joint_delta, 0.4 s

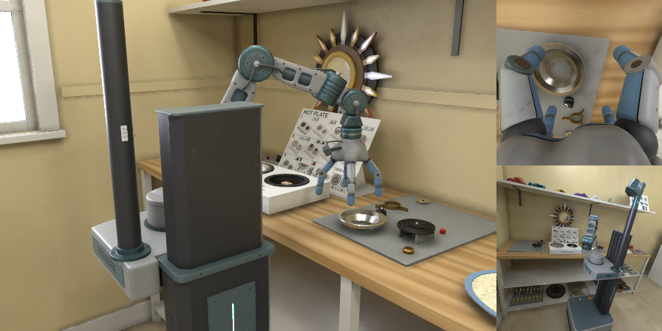R joints 70 54 21 98 0 61 -80, -99 -486 103, 0 0 -100, 73 -68 0, 151, tips 0 -85 158, 85 0 158, 0 85 158, -85 0 158. Torso joints 587. Base. Camera -962 459 505, 80 -55 -25, -57 -82 -2

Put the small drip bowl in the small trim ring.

R499500500501501500500501t500500500i500500500m500500500r500500500 B452500499
